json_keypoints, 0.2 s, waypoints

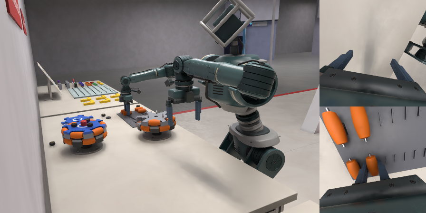R 508 -499 17, 0 0 -100, -25 97 0, 28. L 330 219 173, 0 -1 -100, -96 -27 0, 110. Base. Camera 587 1139 480, -17 -95 -26, -98 19 -4
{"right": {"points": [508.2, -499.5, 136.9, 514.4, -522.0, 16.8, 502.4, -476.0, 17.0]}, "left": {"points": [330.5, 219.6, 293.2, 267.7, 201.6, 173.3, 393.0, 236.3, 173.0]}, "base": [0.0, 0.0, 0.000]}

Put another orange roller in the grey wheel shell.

{"right": {"points": [507.6, -495.1, 155.9, 510.4, -504.7, 35.8, 505.3, -484.4, 35.9]}, "left": {"points": [330.7, 219.8, 293.2, 267.9, 201.8, 173.4, 393.2, 236.5, 173.0]}, "base": [0.2, 0.1, 0.000]}
